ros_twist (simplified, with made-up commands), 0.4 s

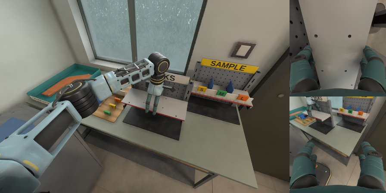R 182 -402 267, 79 40 -48, 42 -90 -5, 112, tips 19 -66 131, 19 66 131, -19 66 131, -19 -66 131. L 554 44 167, 0 1 -100, -99 17 0, 112, tips 19 67 130, 19 -68 130, -19 -68 130, -19 67 130. Base. Head 11 44. Camera 133 14 612, 71 14 -69, 19 -98 0

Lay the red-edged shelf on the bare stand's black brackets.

right_twist: {linear: {x: 0.000, y: 0.000, z: 0.000}, angular: {x: 0.00, y: 0.00, z: 0.00}}
right_gripper: {position: 0.112}
right_thumb: {thumb_x: 0.000, thumb_y: 0.000, thumb_z: 0.000}
right_index: {index_x: 0.000, index_y: 0.000, index_z: 0.000}
right_middle: {middle_x: 0.000, middle_y: 0.000, middle_z: 0.000}
right_ring: {ring_x: 0.000, ring_y: 0.000, ring_z: 0.000}
left_twist: {linear: {x: 0.006, y: 0.000, z: -0.012}, angular: {x: -0.02, y: -0.02, z: 0.00}}
left_gripper: {position: 0.104}
left_thumb: {thumb_x: 0.000, thumb_y: 0.000, thumb_z: 0.000}
left_index: {index_x: 0.000, index_y: 0.000, index_z: 0.000}
left_middle: {middle_x: 0.000, middle_y: 0.000, middle_z: 0.000}
left_ring: {ring_x: 0.000, ring_y: 0.000, ring_z: 0.000}
cmd_vel: {linear: {x: 0.000, y: 0.000}, angular: {z: 0.000}}
head: {pan: 0.00, tilt: 0.00}
